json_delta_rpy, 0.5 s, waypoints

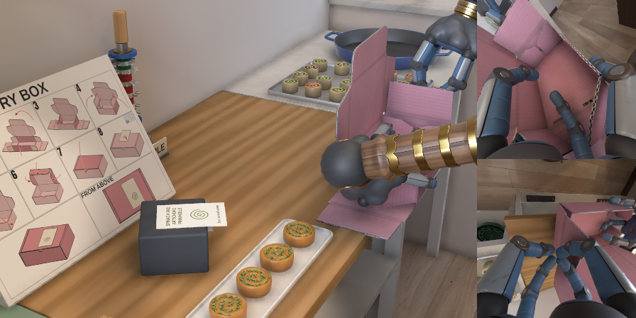R 499 -223 126, 26 36 -90, 61 67 44, 12, tips 0 -18 171, 12 0 167, 0 14 168, -13 0 168. L 514 4 31, 4 -89 -46, -100 -5 0, 150, tips 0 94 181, 59 0 179, 5 -76 178, 6 0 168. Base. Camera 158 1192 647, 45 -78 -43, -87 -50 -1

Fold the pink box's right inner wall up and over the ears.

{"right": {"position": {"x": 4.6, "y": 11.0, "z": -15.2}, "rotation": {"roll": 1.3, "pitch": 14.5, "yaw": 0.2}, "grip": 0.25, "thumb": {"thumb_x": 0.0, "thumb_y": -16.7, "thumb_z": 8.2}, "index": {"index_x": 37.7, "index_y": 0.5, "index_z": 15.0}, "middle": {"middle_x": 0.0, "middle_y": 21.0, "middle_z": 11.4}, "ring": {"ring_x": -21.0, "ring_y": 0.0, "ring_z": 11.5}}, "left": {"position": {"x": -1.2, "y": -0.5, "z": -4.1}, "rotation": {"roll": -1.5, "pitch": -0.2, "yaw": -0.4}, "grip": 0.69, "thumb": {"thumb_x": 0.0, "thumb_y": -3.4, "thumb_z": 0.8}, "index": {"index_x": 0.2, "index_y": 0.0, "index_z": 0.0}, "middle": {"middle_x": 1.6, "middle_y": 7.2, "middle_z": -0.2}, "ring": {"ring_x": -9.3, "ring_y": -1.7, "ring_z": 5.1}}}
